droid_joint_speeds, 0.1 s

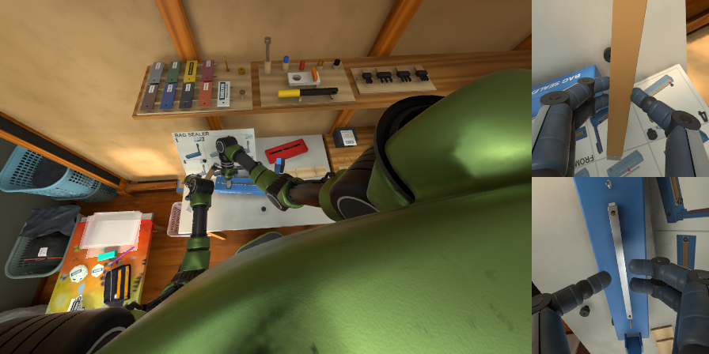R joints -17 19 65 31 -109 53, 499 -40 117, 0 0 -100, 84 -55 0, 18, tips 0 -18 129, 12 17 131, -12 17 130. L joints -22 -2 91 -42 -58 -106, 531 114 133, 24 -5 -97, 79 59 16, 19, tips 0 19 144, 12 -18 146, -12 -18 146. Torso joints 815. Base. Head -27 66. Camera 87 -28 997, 36 -19 -91, -46 -89 0

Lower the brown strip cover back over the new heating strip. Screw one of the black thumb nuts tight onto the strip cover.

[0.09, -0.31, 0.90, -0.04, 0.01, 0.34, 0.86, 0.000, 0.000, 0.000, 0.000, 0.000, 0.000, 0.000, 0.000, 0.000, -0.01, 0.00, 0.00, -0.01, -0.01, 0.00, 0.96, 0.000, 0.000, 0.000, 0.000, 0.000, 0.000, 0.000, 0.000, 0.000, 0.000, 0.000, 0.000, 0.00, 0.00, 0.00]
